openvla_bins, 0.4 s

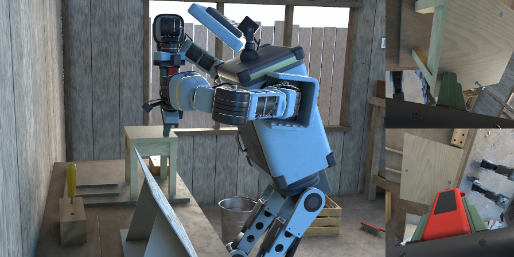R -85 -155 1709, -2 98 22, 75 -13 65, 42. L -93 15 1658, -15 73 66, -17 -68 71, 0. Base. Camera 1405, 2 -98 -21

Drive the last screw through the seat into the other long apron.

128 130 128 128 128 128 69 128 128 128 128 128 128 0 128 128 128
